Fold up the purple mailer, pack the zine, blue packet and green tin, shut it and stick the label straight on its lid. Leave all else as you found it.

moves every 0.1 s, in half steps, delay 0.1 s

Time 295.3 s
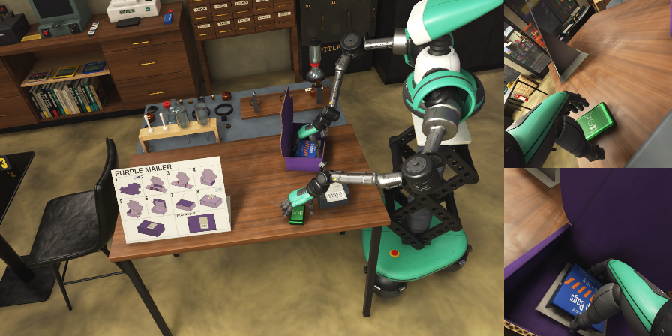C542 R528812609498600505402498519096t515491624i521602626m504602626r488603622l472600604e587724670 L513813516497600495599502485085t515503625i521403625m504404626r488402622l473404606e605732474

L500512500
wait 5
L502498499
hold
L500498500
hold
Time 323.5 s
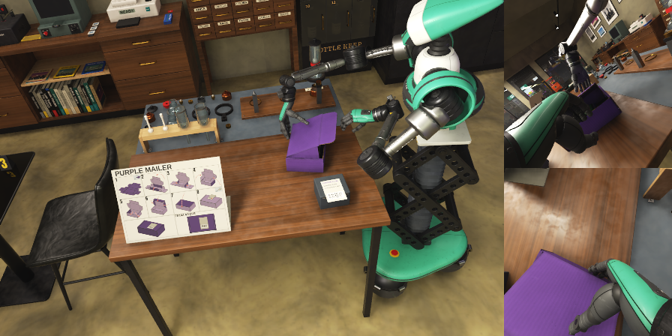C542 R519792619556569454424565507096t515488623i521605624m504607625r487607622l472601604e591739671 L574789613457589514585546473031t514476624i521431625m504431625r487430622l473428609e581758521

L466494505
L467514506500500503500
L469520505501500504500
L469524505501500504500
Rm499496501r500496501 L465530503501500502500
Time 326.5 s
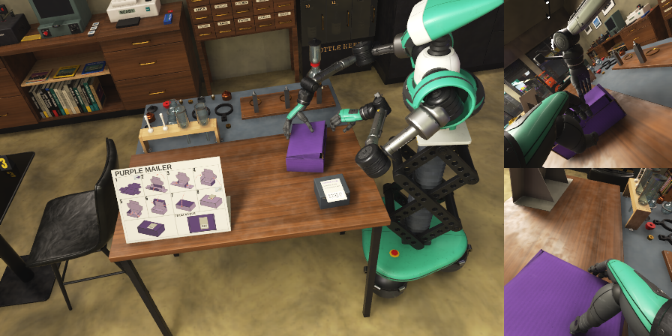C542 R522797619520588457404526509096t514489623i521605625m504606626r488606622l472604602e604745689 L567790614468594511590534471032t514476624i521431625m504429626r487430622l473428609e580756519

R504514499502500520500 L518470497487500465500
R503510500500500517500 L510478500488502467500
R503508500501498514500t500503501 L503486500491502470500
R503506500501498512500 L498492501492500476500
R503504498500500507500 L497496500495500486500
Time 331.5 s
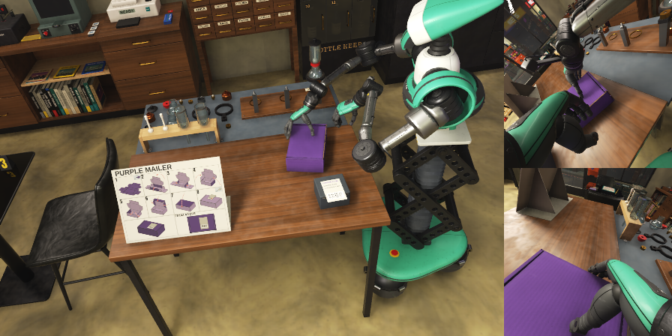C542 R522800619505591459401509508096t516491623i521605625m504606626r488606622l472604602e610747693 L571784613500600500595500469031t514476624i521431625m504430625r487430622l473428609e578754523

R498414501501498502500t499505502i500488501m500489500r500489500l500494504e493464515 L445494431514518512500
R501404512506480505500t499506501i500487500m500489500r500490499 L430490410518524514500
R505424521510460510500t500509501i500489500m500489500r500490499l500494503 L428490406518524514500
R509450533511446512500t500511500i500489500m500489500r500489500l500493503 L429490411518522514500e572436367
R509466540512438513500t500510500i500489500m499489500r499487500l500491503 L429492415518522514500
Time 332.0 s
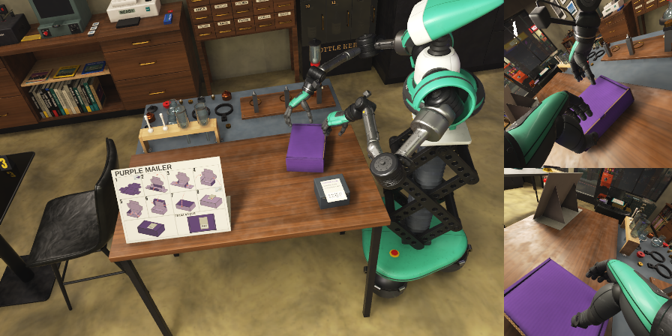C542 R523782622507593464401504490075t515499625i521587626m505591626r488592621l472597606e609740697 L556782594491599513588514454031t514476624i521431625m504430625r487430622l473428609e587746495

R509480543513434515500t500509500i500489500m499488500r499488500l500493503 L428490414518524514500
R509488540514432517500t500509500i500488500m500488500r500488500l500490501 L427492412518524514500
R510494537516432516500t500509500i500495500m500487500r500488500l500487501 L427492412520524515500
R510498537514436517500t500509500i500495500m500494500r500495500l500489500 L431492414519522513500
R509502530511450512500t500510500i500497500m500495500r500496500l500490500 L444492432514516512500
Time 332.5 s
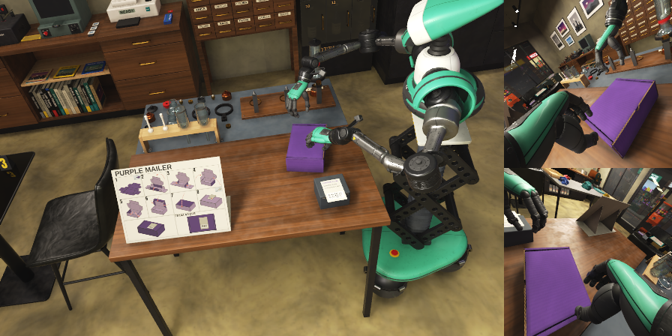C542 R526778634510598483423497436043t515514625i521572626m504572626r487572622l472580610e611736701 L537780572483594531573533440031t514476624i521431625m504430625r487430622l473428609e605730473

R506504523509464509500t500500499m500498499l500495500 L460492455510510510500
R504504516507472507500t500505499i500495499m500496499l500496500 L469496468507510507500
R506504515506474505500t500504500i500500499m500499500 L470498465507508507500
R506502515506474505500t500506500i500498500m500499500 L472498464507508507500
R506506515506472505500t500501500i500502500m500501500 L491500460507510507500
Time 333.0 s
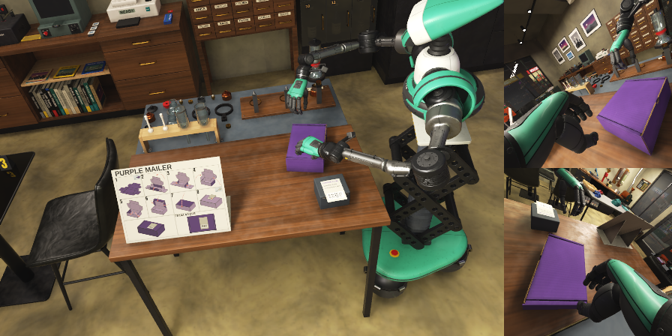C542 R527779639506600492446497416031t515522624i521568625m504568625r487570622l472572610e611736700 L527778561480589541564543437031t514476624i521431625m504430625r487430622l473428609e609724470

R504508516507470507500t500501500 L510504456509512506500
R506510518507470507500e493496497 L522506452510514507500
R507510520506470508500e494494499 L523504454511514509500
R506508515503478505500 L520500463509512509500e530502491
R502504506502490503500 L514498475506508505500e525510494
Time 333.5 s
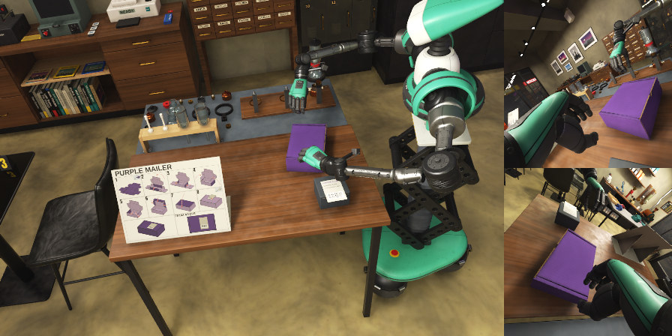C542 R528781644500600499470499404030t515524624i521569625m504569625r487570622l472572610e610736699 L529779550479584551554553435031t514476624i521431625m504430625r487430622l473428609e616724467

R501502502 L514504478505506504500e522516496
L511502477505504504500e522516496
L510502480504504502500e516514498
L510502480504506502500e516514498
L509500481503506505500e516512498
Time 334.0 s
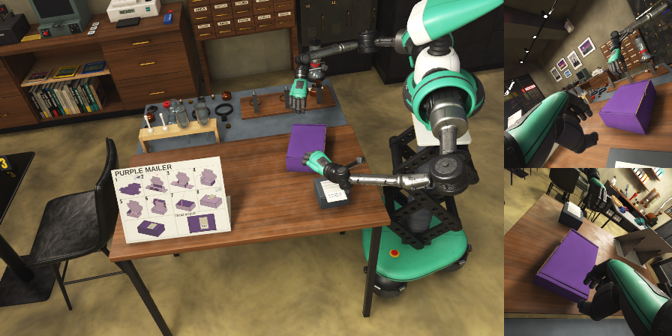C542 R528781645500600500472500404030t515524624i521569625m504569625r487570622l472572610e610736699 L532779545479581555549557434031t514476624i521431625m504430625r487430622l473428609e622727466

L510502480502504503500e516510498
L510502480504504502500
L509502481504504502500
L510502483505506504500
L516502471506510505500e524528502
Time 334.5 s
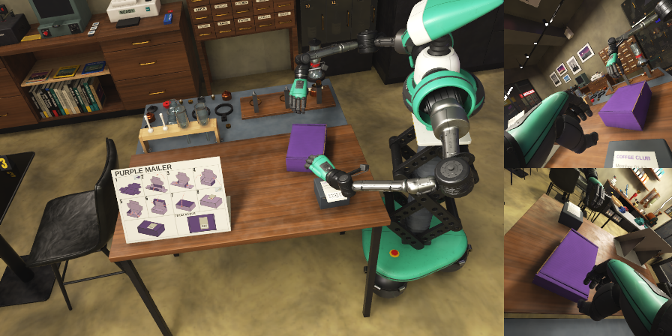C542 R528781645500600500472500404030t515524624i521569625m504569625r487570622l472572610e610736699 L535779540479578559544561434031t514476624i521431625m504430625r487430622l473428609e626730466

L533504437513518511500e547562511
L548508409519524516500e555586522
L556510396522528516500e543590533
L555510399522530516500e518582539
L554512400520530518500e496572540
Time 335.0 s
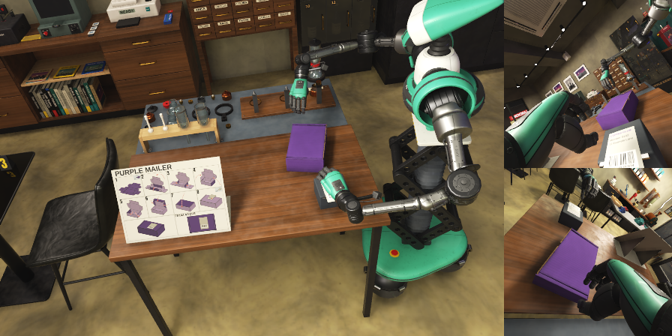C542 R528781645500600500472500404030t515524624i521569625m504569625r487570622l472572610e610736699 L545780521482567572524574437031t514476624i521431625m504430625r487430622l473428609e636746470

L547512417518526514500e483556534
L526506454510516507500e482530520
hold
L498498501500502500500
hold
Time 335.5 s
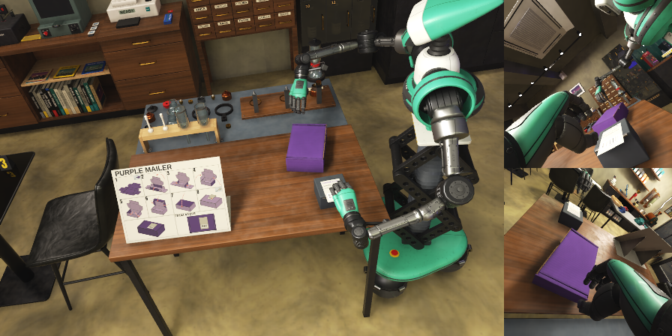C542 R528781645500600500472500404030t515524624i521569625m504569625r487570622l472572610e610736699 L553782507488557581508582443031t514476624i521431625m504430625r487430622l473428609e635757477

L500512503503502500500
L498550504508502501500
L496578508513502501500
L496584518513502501500
L494568526
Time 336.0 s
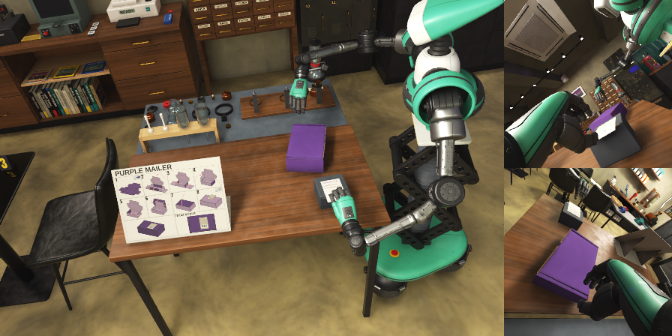C542 R528781645500600500472500404030t515524624i521569625m504569625r487570622l472572610e610736699 L553793509489552585507586449031t514476624i521430625m504430625r487430622l473428609e630762481

L496542532e486516518
L497518534500502500500e499506506
L497504537e508506504
L496500532e509508506
hold
